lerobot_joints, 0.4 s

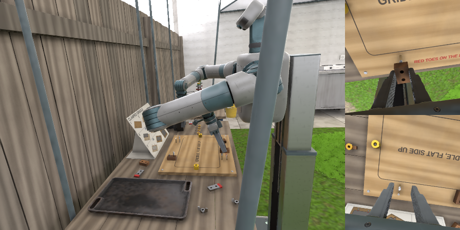R joints 86 61 -99 131 -100 82 -109, 447 -297 934, 0 0 -100, 0 100 0, 42. L joints 73 2 -106 128 84 -74 -54, 198 -63 868, -38 0 -93, 0 -100 0, 31. Torso joints 751. Base. Camera 253 1014 1372, 19 -94 -27, -98 -18 -8
{"right_j1.pos": 86.0, "right_j2.pos": 61.3, "right_j3.pos": -98.5, "right_j4.pos": 131.3, "right_j5.pos": -99.7, "right_j6.pos": 82.1, "right_j7.pos": -109.4, "right_grip.pos": 33, "left_j1.pos": 73.3, "left_j2.pos": 1.6, "left_j3.pos": -105.9, "left_j4.pos": 127.5, "left_j5.pos": 84.4, "left_j6.pos": -74.1, "left_j7.pos": -53.9, "left_grip.pos": 24, "t1.pos": 751.1, "forward.pos": 0.0, "left.pos": 0.0, "turn_left.pos": 0.0}

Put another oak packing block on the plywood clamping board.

{"right_j1.pos": 86.0, "right_j2.pos": 61.3, "right_j3.pos": -98.5, "right_j4.pos": 131.3, "right_j5.pos": -99.7, "right_j6.pos": 82.1, "right_j7.pos": -109.4, "right_grip.pos": 33, "left_j1.pos": 72.3, "left_j2.pos": 1.6, "left_j3.pos": -107.1, "left_j4.pos": 126.6, "left_j5.pos": 83.1, "left_j6.pos": -73.7, "left_j7.pos": -54.5, "left_grip.pos": 18, "t1.pos": 751.1, "forward.pos": -0.1, "left.pos": -0.1, "turn_left.pos": 0.0}
